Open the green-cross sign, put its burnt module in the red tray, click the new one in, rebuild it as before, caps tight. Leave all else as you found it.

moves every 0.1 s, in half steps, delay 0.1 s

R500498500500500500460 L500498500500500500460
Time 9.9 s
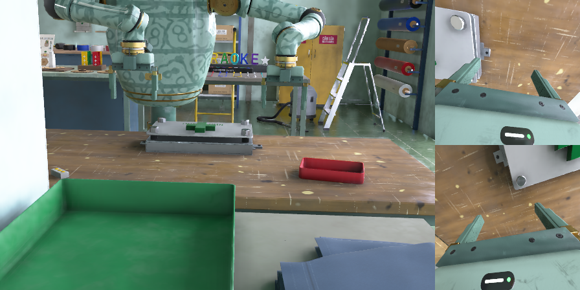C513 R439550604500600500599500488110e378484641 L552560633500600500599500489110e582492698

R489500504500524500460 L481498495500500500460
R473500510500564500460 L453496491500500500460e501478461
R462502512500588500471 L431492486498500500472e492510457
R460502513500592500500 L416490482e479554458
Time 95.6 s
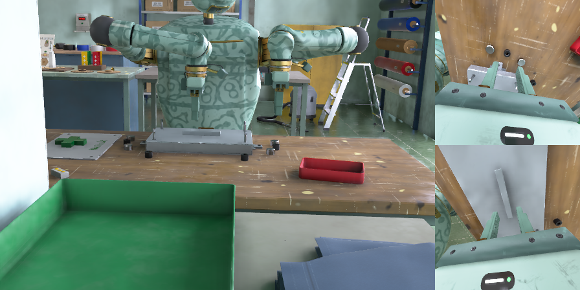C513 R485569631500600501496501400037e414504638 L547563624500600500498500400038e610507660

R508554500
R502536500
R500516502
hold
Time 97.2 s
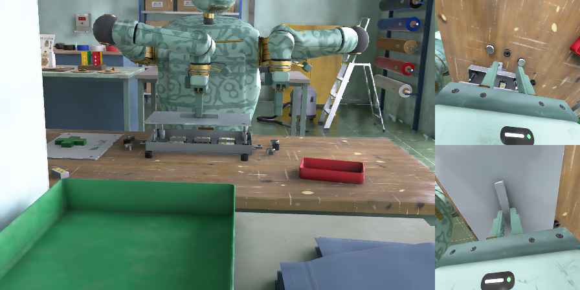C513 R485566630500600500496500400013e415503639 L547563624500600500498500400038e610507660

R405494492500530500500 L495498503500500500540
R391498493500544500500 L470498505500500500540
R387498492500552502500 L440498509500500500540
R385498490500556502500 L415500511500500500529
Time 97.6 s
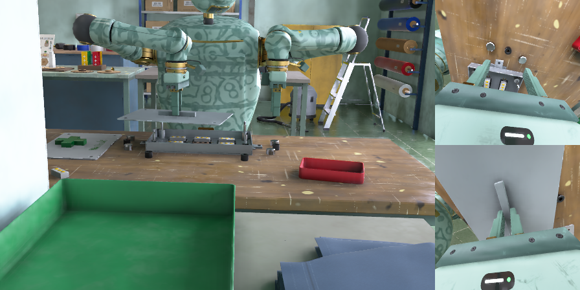C513 R466565629501600500472500404013e398502644 L543563624500600500498500400079e609506658

R387498490500556502500 L403500512
R387498490500558500500 L396498515
R387498492502558500500 L394498514
R387498490501556502500 L396498515
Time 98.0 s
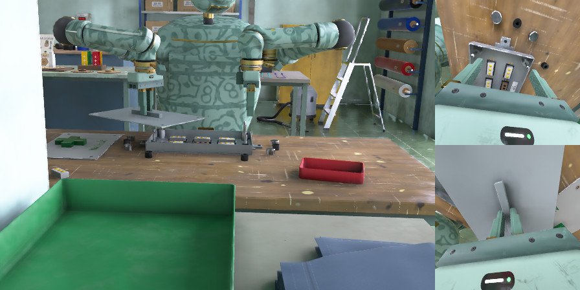C513 R442565627501600500436500423013e378505656 L523563627500600500498500400100e595502647

R387498490500556502500 L396500515
R387498490500558502500 L396498515
R387498490500558502500 L398498513
R387498490500556502500e460510565 L417498512
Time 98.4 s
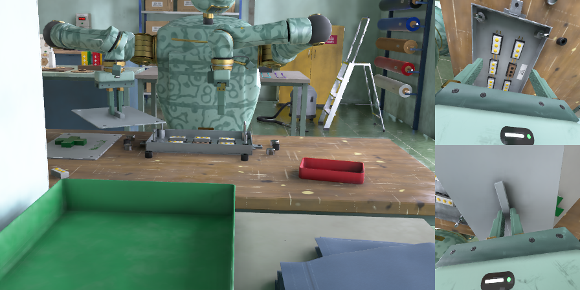C513 R419565625501600500411501455013e365508671 L501563630501600500498500400100e575499637

R390500489500556502500e468508558 L440500509
R404504490500558502500 L468498505
R422514492500554502500
R448532496500534502500 L500498500
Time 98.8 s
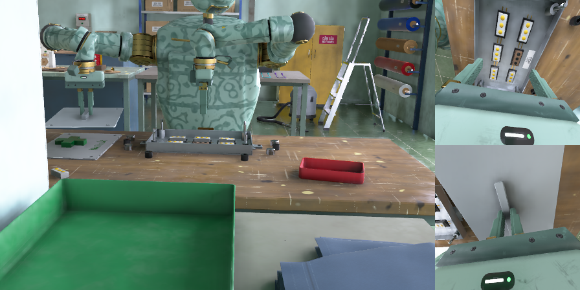C513 R397566623500600500400500494013e358510683 L490563631500600500498500400100e562498635

R469550499
R486562499
R498562501500500500500
R501550502
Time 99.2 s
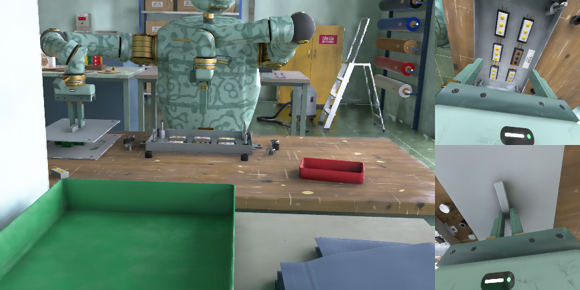C513 R391577622500600500400500504013e357514686 L490563631500600500498500400100e562498635

R501534502
hold
R501502502
hold
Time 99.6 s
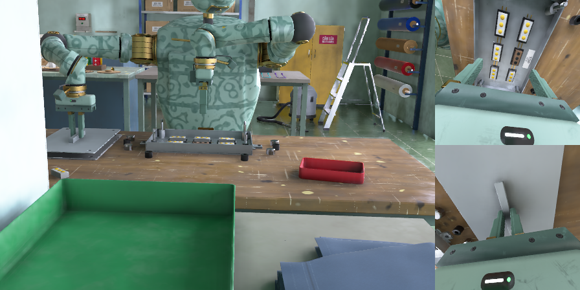C513 R391583622500600500400500504013e357517685 L490563631500600500498500400100e562498635

hold
L495506478500500500460
L489516458500500500460
L487536458500500500460
L490552471500502500476
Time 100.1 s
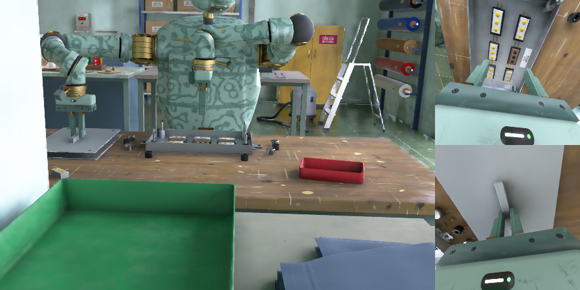C513 R391583623500600500400500504013e357517685 L489564627500600500498500400060e560500634

L495564485
L499568496
L500568500
L500564502
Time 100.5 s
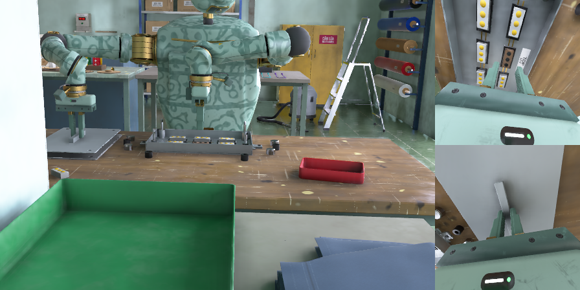C513 R391583622500600500400500504013e357517685 L488577623500600500497500400036e558509632

L500550502
L500532502
L500514500
hold
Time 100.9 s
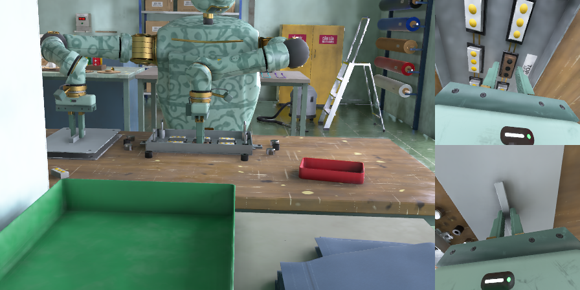C513 R391583622500600500400500504013e357517685 L487588623500600500497500400036e557517631

hold
L500500502500498500464
hold
hold
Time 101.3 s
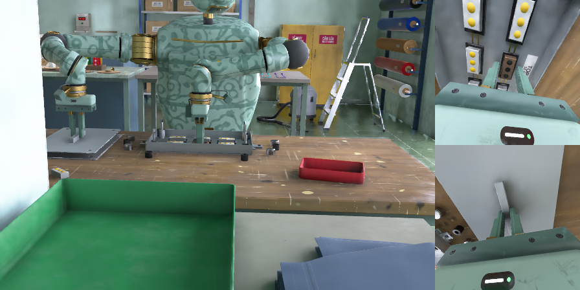C513 R391583622500600500400500504013e357517685 L487589623500600500497500400023e557517631

L501498502
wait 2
L501496502
L501488502
L501480502
L501468502
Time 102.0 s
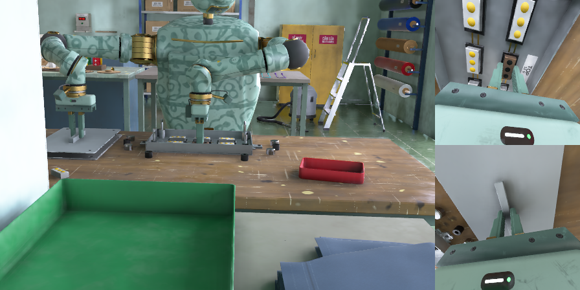C513 R391583622500600500400500504013e357517685 L487588623500600500497500400021e557517631

R500500502500500500524 L501464502
R500500500 L500452500
R500496500 L500438498
R500472500 L505432497
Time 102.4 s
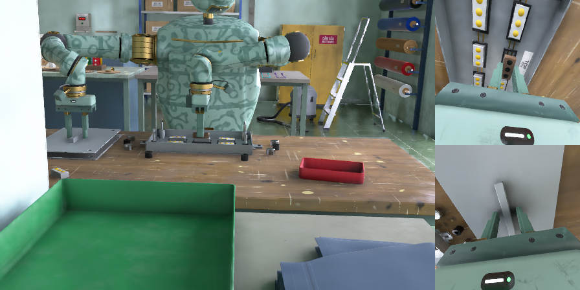C513 R391584622500600500400500504037e357517685 L487579623500600500498500400021e558512631

R500448498498498500522 L512436493498502500500
R502432490484492500500 L527454482
R503432476469484499500 L544472469
R507442454461478499500 L564488453
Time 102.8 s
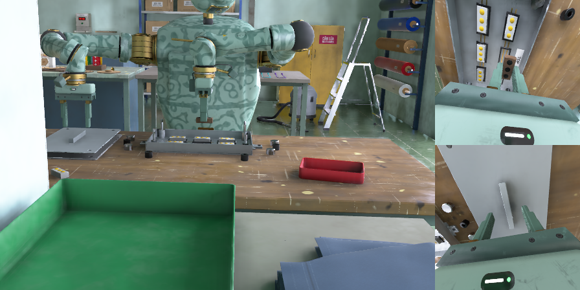C513 R392573621500600492400500501059e356515687 L491568620500600499497499400021e561504633

R512458433460476497500 L580496439
R515478407460478495500e506494485 L588500432498498500500
R518488389459478492500 L590500431
R520492379457478490500 L590498431
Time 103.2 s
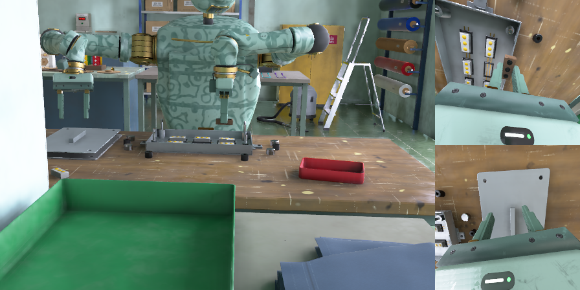C513 R394565605506594465401500484059e356514689 L508567607500600499497499400021e573506635

R522496380457476490500 L592500433
R522494380458476488500 L590500433
R522492380458478486500 L590498433498500500500
R522492380459478484500 L588498432
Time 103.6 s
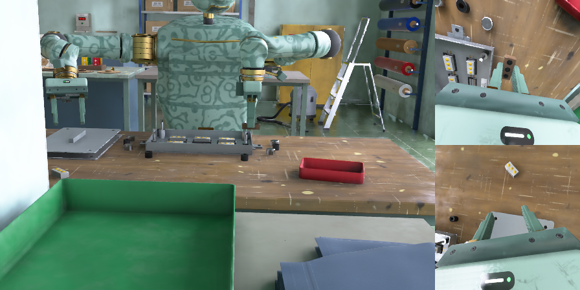C513 R398564580520579442406500467059e359517680 L527567593500600499497499400021e583509638

R521494382461478483500 L590498433
R518498387470484487500 L590498431
R514506396479492491500 L590500431
R513524419 L590500433496500499500
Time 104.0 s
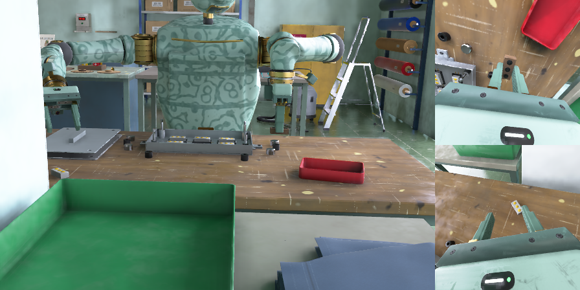C513 R402563556536561430411500454059e366524668 L545567578500600499497499400021e586513639

R507542444496500499500 L585500436
R503552470 L573502443
R501554486 L556510455
R501536496 L533522473
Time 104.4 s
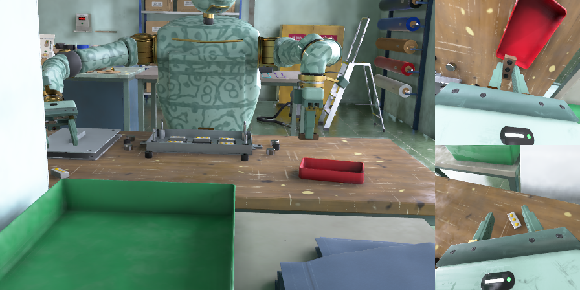C513 R403572546537559429411500454059e376530657 L562568565499600498497498400021e582516637

R500512500 L516530485
L503522495
R500498502 L500508498498500500500
hold
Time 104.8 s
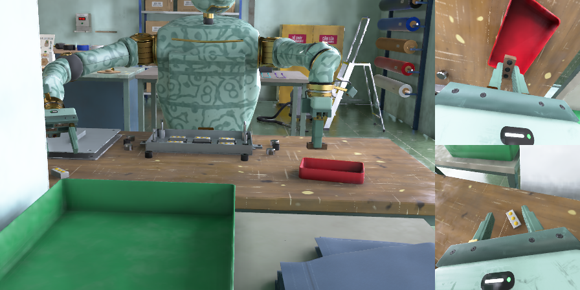C513 R403575545537559428411500454059e377533657 L566573562500600497497497400021e578519636

hold
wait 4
L498496501
hold
L500498500
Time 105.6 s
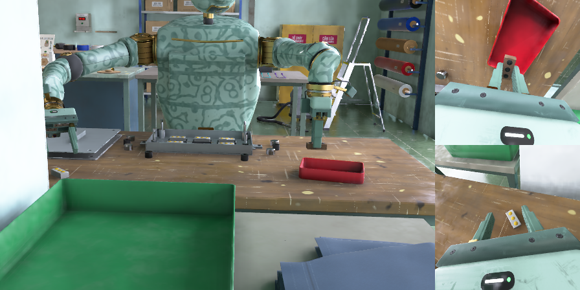C513 R403575545537559428411500454059e377533657 L565573562500600497497497400021e578519636

hold
L502510500
L506530499498500500500
L509552498
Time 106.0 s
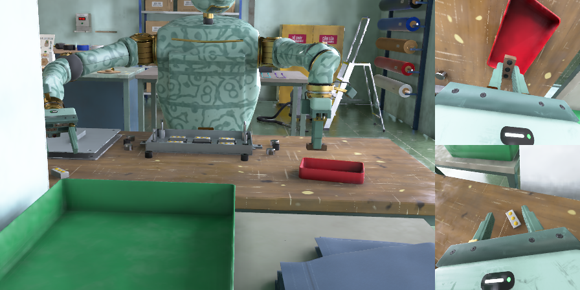C513 R403575545537559428411500454059e377533657 L566574562500600497497497400021e578519636

L504564499498500500500
L500560500
L500544500e496516499
L501524502
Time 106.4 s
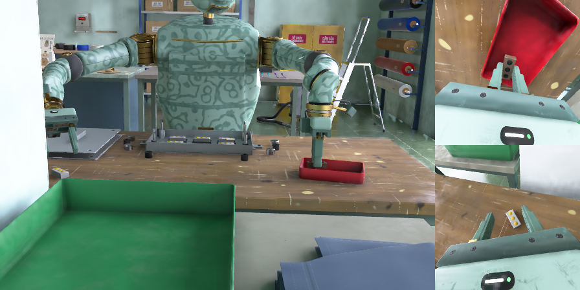C513 R403575545537559428411500454059e377533657 L567587562500600496497496400021e578526636

L500508502
hold
hold
hold
R499504496502520500508e499476498 L500502502500500500515
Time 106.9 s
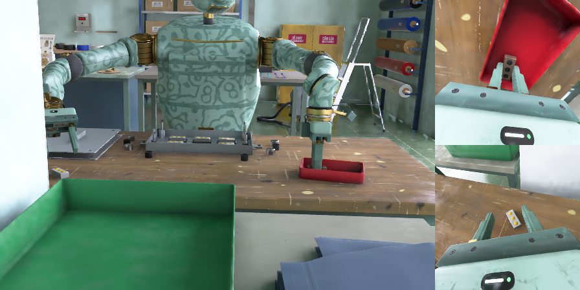C513 R403575545537559428411500454059e377533657 L567588562500600495497495400021e578526636

R497508493506538501500
R499508494506546501500e505460489
R499508494506546501500e511480486 L502498500
R497510493508556500500e524492477 L500488500
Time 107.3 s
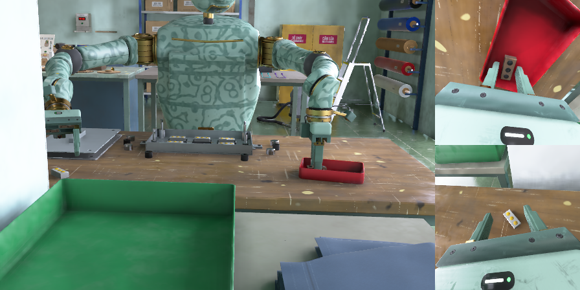C513 R403577544521561424404500473067e378527655 L567589562500600495497495400036e577526636

R492514490510574500500e548488462 L500472500
R492514490510590500500e579488442 L501460502
R489518493511602498500e610496433 L502450500
R488522499511602496500 L501444502
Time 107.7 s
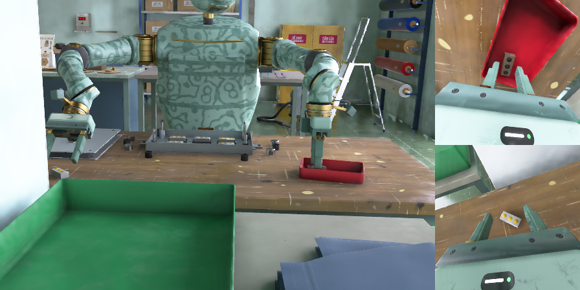C513 R402580542484567427403501522067e387525648 L567584562500600495497495400036e578524636

R493528504507576497500 L500440502
R498528508504544499500 L500440502
R499520506502518499500 L498446501
R499508504502506499460 L498456501
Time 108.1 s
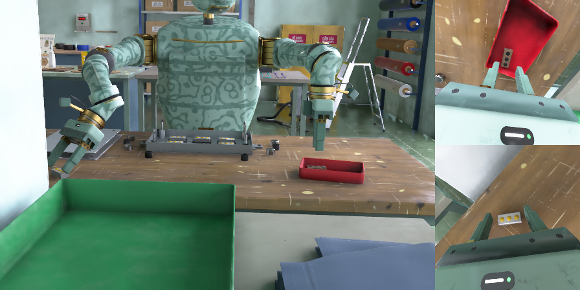C513 R401585542451571449428500569067e409528638 L567573562500600495497495400036e579519636

R501500502500502500460 L500476502
R501498502500500500460
R500498502500500500490 L501498502
R498498501500500500490
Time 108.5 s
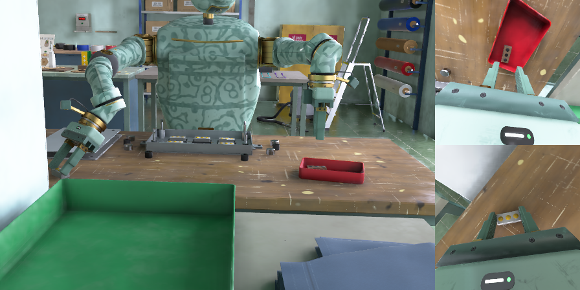C513 R401586543450571450429500571049e411529638 L567567562500600495497495400036e578516636

R500498502500500500490
hold
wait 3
R500476502
R503456505
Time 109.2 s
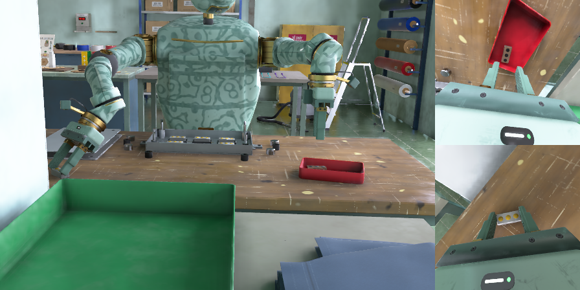C513 R401586543451571451429500571049e410529638 L567567562500600495497495400036e579516636

R513456513
R528474529
R545488552e472458508
R562496570e475452509
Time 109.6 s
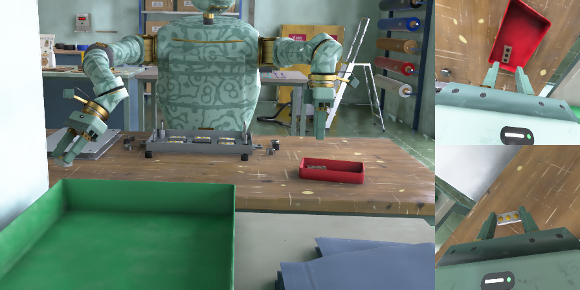C513 R404579545451571450429500571049e406523639 L567567562500600495497495400036e579516636

R571500582
R575502583
R569502574
R558506561 L500498500
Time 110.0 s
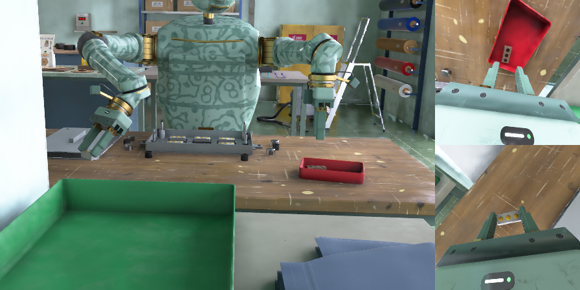C513 R418579560451571449429501570049e402515641 L567567562500600495497495400036e578516636

R538522540
R521536523
R508538510
R503530505
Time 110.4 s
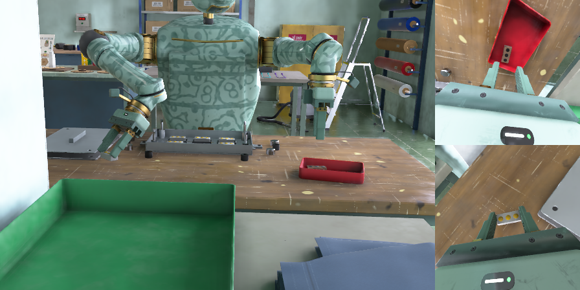C513 R426583569450571450429501571049e403515640 L567567562500600495497495400036e578516636

R502514500
hold
hold
R500500500500500500500
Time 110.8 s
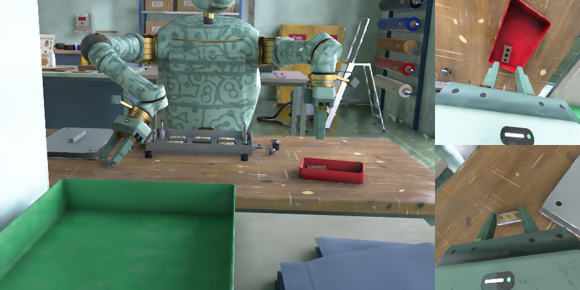C513 R427586569450571450429500571049e404517639 L567567562500600495497495400036e578516636

hold
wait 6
R500498502500500500518
hold
R500498500
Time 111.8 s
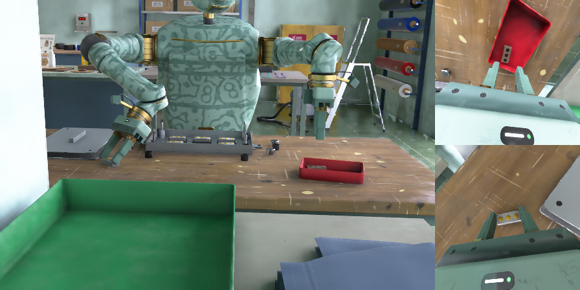C513 R427586569450571450429500571060e404517639 L567567562500600495497495400036e578516636

hold
R500498500500500500493
R501490502503494497500
R504478501508482494500
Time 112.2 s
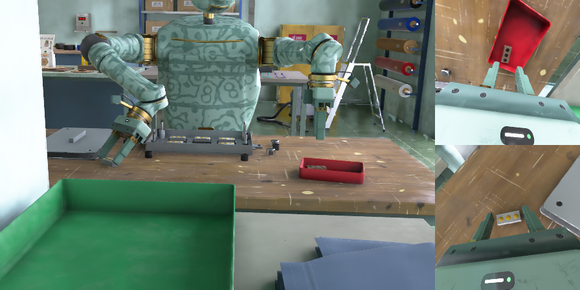C513 R427586569450571450429500571060e404517639 L567567562500600495497495400036e578516636

R508474502519458488500
R514480501533426481500
R514484503541410481500
R509486504544406486500
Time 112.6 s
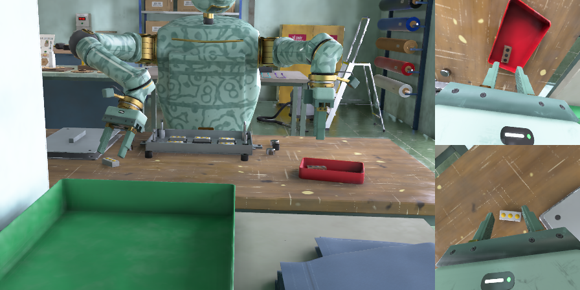C513 R429582569477584450408498539060e394514644 L567567562500600495497495400036e578516636

R505486503545410492500e488488509
R501486502543412500500
R497484503543410508500
R493484504543404518500
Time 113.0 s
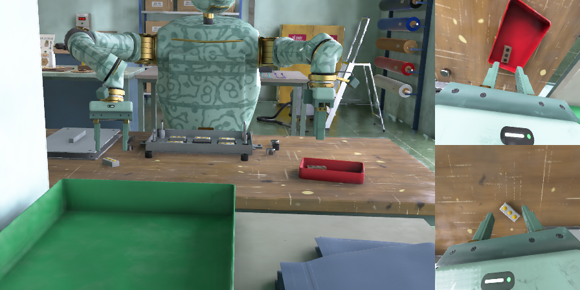C513 R429579570505597475403499476060e390512646 L567567562500600495497495400036e578516636

R491484504540406522500
R493488503525438516500
R498494501511476507500
hold
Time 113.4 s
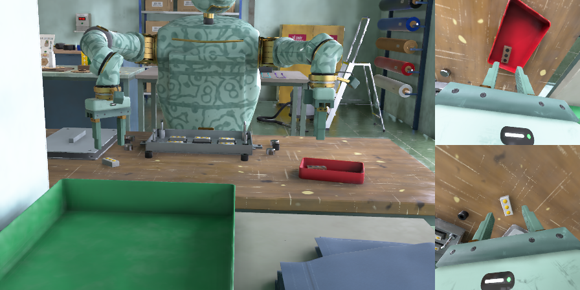C513 R428577570501600500429500430060e406511639 L567567562500600495497495400036e578516636

hold
R501518504498500501480
R501534504
R501540504
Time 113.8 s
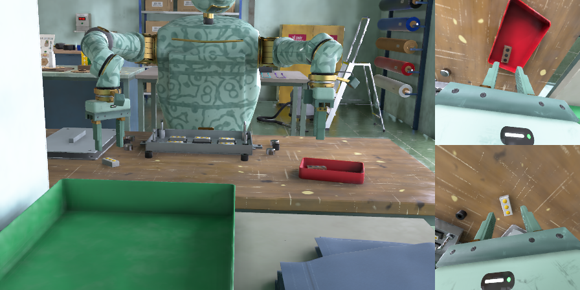C513 R428580571500600500429500430041e407512639 L567567562500600495497495400036e578516636

R501536502500500500500
R501532504
R500526502
R500516502
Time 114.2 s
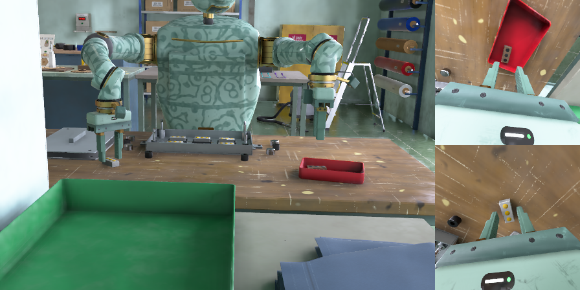C513 R428587571500600500429500430040e407516639 L567567562500600495497495400036e578516636

hold
hold
R500498502500500500460
hold
hold
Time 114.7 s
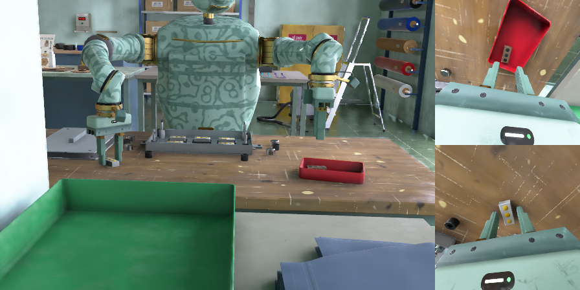C513 R428589571500600500429500430038e407517639 L567567562500600495497495400036e578516636

R500498500
hold
hold
hold
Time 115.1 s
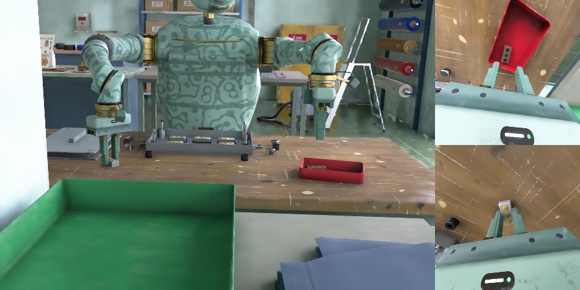C513 R428589571500600500429500430021e407518639 L567567562500600495497495400036e578516636

R500472502500494500500
R500444502500490500500
R501424502500484500500
R505424505500480500500
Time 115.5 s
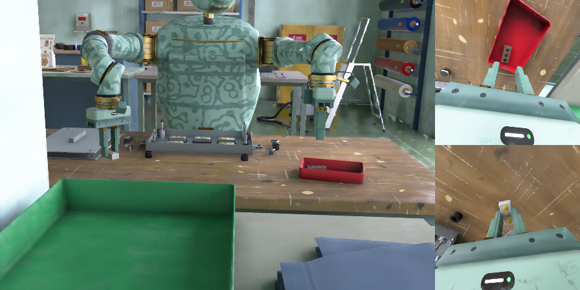C513 R428581571500600500432500426021e406514639 L567567562500600495497495400036e578516636

R513430513500480500500
R527438527500480500500
R549458546500478500500
R568476561502478500500
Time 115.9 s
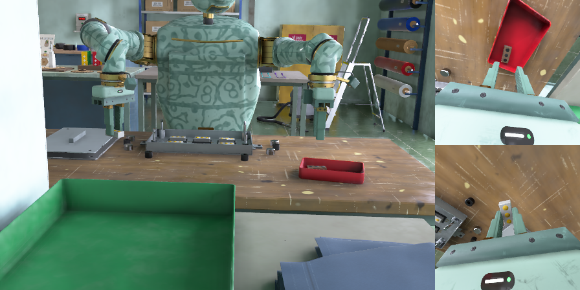C513 R432568575500600499444499417021e404505641 L567567562500600495497495400036e578516636

R580492572502480499500
R585498577502480499500
R586500580500478498500
R589498578500478500500
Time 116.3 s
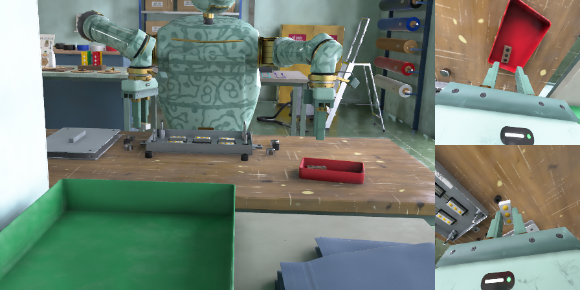C513 R449566589500600499458499409021e402500643 L567567562500600495497496400036e578516636

R591500579502480500500
R590500581502480499500
R588500580502478499500
R587500578500478498500
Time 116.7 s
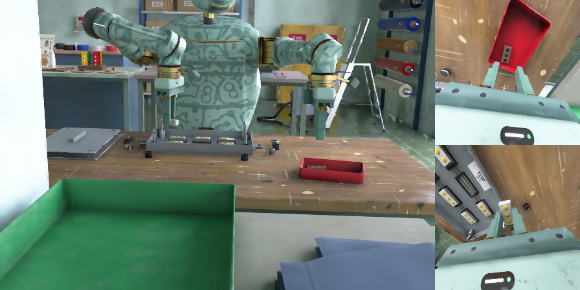C513 R467566605500600500472499404021e406498642 L567567562500600495497495400036e578516636

R584502573500480500500
R573506566500480500500
R554524550502478499500
R535542533500480498500
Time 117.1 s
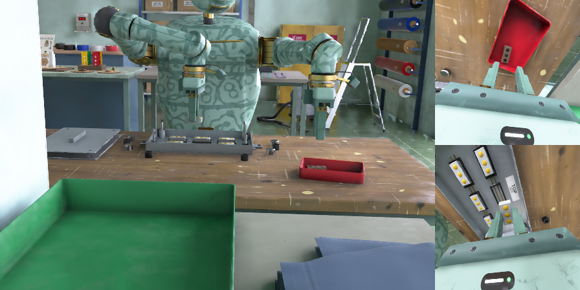C513 R484567619499600499487499401021e415497640 L567567562500600495497495400036e578516636

R517558516500486498500
R506564508
R501556502500498500500
R500538502
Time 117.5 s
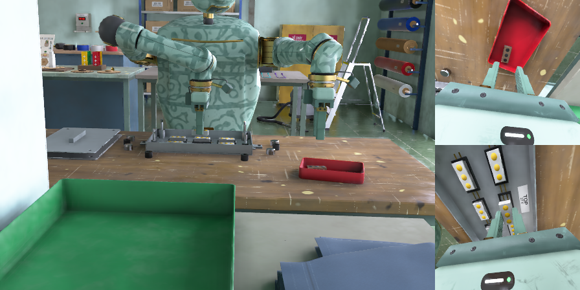C513 R487579622500600500495500400021e419503638 L567567562500600495497495400036e578516636

R500518500
hold
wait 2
R500500502
R500504502
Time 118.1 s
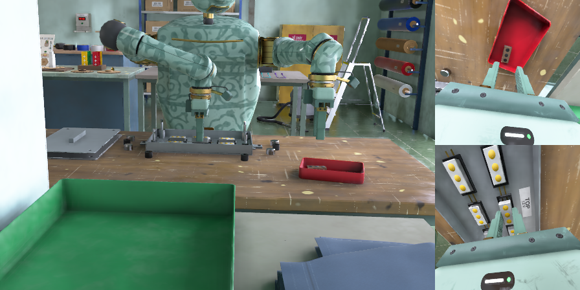C513 R487583622500600500496500400021e420506637 L567567562500600495497495400036e578516636

R501508502
R501510502
R501510502
R500510502
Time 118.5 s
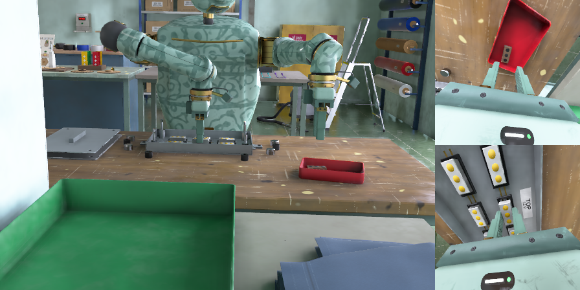C513 R488585622500600500496500400021e420507637 L567567562500600495497495400036e578516636

R500510502
R500510502
R500508502
R500506502
